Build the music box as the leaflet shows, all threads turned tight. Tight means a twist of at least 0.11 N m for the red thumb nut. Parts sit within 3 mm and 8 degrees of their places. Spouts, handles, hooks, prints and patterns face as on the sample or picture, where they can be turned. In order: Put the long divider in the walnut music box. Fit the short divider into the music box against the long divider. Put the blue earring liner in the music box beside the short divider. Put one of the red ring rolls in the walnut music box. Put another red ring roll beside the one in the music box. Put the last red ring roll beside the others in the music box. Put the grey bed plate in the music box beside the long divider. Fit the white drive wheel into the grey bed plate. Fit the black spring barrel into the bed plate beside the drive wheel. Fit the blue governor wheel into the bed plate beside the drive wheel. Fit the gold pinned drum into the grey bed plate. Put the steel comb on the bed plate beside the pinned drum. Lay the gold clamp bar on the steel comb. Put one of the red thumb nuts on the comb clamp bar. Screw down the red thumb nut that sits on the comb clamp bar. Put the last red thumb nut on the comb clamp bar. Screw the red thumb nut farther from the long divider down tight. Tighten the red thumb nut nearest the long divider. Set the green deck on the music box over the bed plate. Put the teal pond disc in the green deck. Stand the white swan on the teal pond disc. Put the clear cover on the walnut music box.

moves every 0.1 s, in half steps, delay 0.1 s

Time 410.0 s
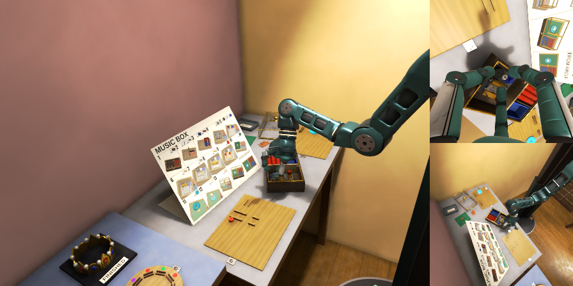C529 R536664477468591524485470594032t500478653i519511653m475515652e600613435

R473500474530440501500
R473500474531440497500
R471502474530442493500
R471502474529442491500
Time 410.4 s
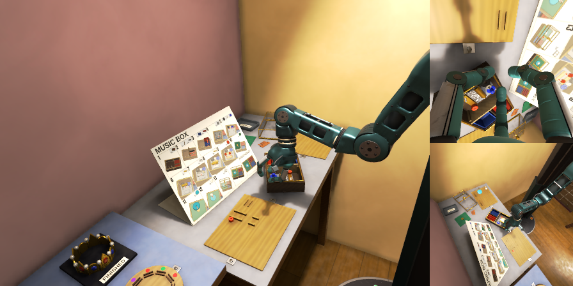C529 R530664472458586528447452570032t500478653i519511653m475515652e599614431

R471500474529442491500
R471498474527440486500
R471498474525442480500
R469500475521442477500
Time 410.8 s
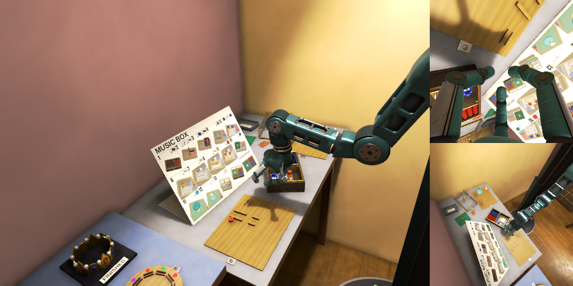C529 R524664467455585525420448531032t500478653i519511653m475515652e594613428

R469500475519442476500
R470498477516440475500
R472498476515440471500
R473498478509442467500
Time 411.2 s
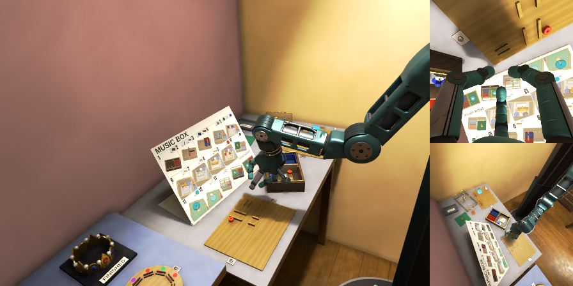C529 R518664462462591518408464487032t500478653i519511653m475515652e586609426

R470498477505442462500
R471500479501442463500
R470500477499440464500
R470500477496440465500
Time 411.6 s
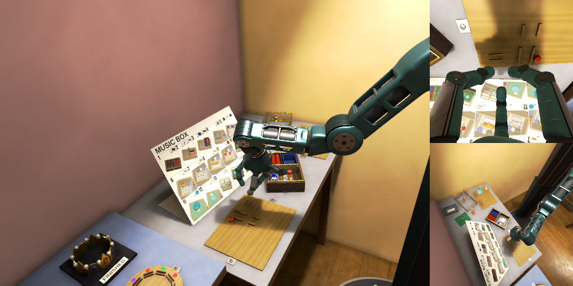C529 R512664457482598507416488448032t500478653i519511653m475515652e571600426

R470498477494440468500
R472498476495436476500
R471500474498434484500
R471502473499432492500
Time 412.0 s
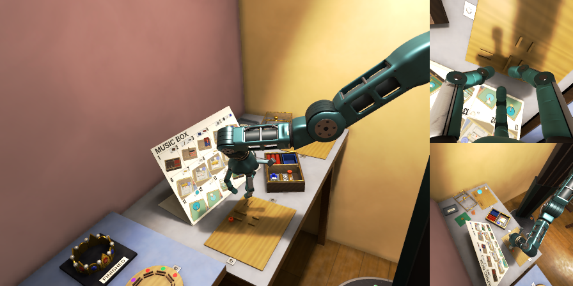C529 R507664452499600500447500415032t500478653i519511653m475515652e560590424

R471500473499432498500
R472500472501432502500
R471500473501432502500
R471500473500432500500
